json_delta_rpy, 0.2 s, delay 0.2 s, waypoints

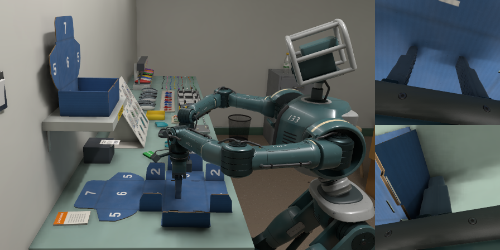R 463 -167 16, 1 13 -99, -4 -99 -13, 0. L 498 37 15, 1 0 -100, -1 -100 0, 59. Base. Camera 543 1200 627, -6 -95 -30, -100 5 2

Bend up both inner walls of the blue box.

{"right": {"position": {"x": 1.0, "y": 17.6, "z": 36.3}, "rotation": {"roll": 0.2, "pitch": 0.1, "yaw": 0.1}}, "left": {"position": {"x": -2.4, "y": -2.8, "z": -6.7}, "rotation": {"roll": 0.0, "pitch": 0.5, "yaw": -0.3}, "grip": 0.55}, "base": {"forward": 0.4, "left": 0.5, "turn_left": 0.0}}
